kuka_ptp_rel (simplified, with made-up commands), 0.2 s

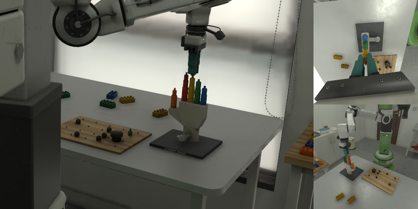R joints 68 106 -104 99 104 -75 -50, 831 -264 264, 0 -1 -100, -97 22 0, 14. Torso joints 414. Base. Camera -857 -366 651, 95 12 -29, 15 -99 6

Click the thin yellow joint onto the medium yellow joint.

PTP_REL {A1 -0.36, A2 0.38, A3 -1.10, A4 -0.13, A5 0.39, A6 0.98, A7 6.42}
GRIP(0.0)
SET_torso({t1 1.0})
